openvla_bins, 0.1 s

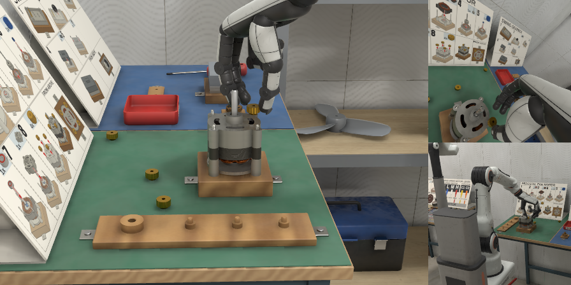R 58 -73 1003, 0 92 39, -63 -30 72, 32, tips 13 37 177, 34 90 178, 9 91 178, -14 57 94, -30 55 84. Camera 450, 0 -92 -39

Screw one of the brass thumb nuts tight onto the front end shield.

128 128 128 128 128 128 34 129 128 128 128 128 128 128 128 128 128 128 128 128 128 128
